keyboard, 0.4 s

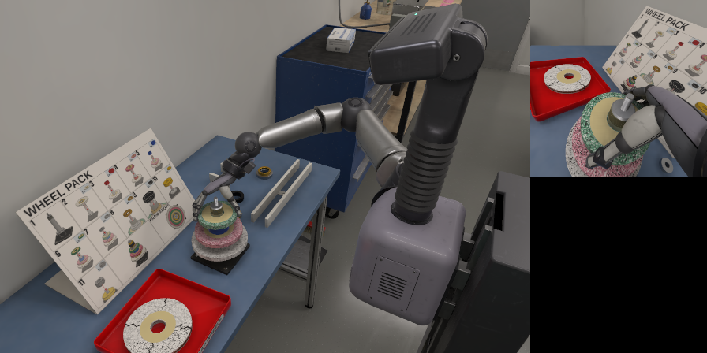R -123 664 739, 9 85 -52, -99 5 -9, 81, tips 12 -15 101, 18 95 101, 3 92 103, -11 89 102. Base. Camera 806, 0 59 81, 100 0 0

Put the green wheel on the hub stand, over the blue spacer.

> f9
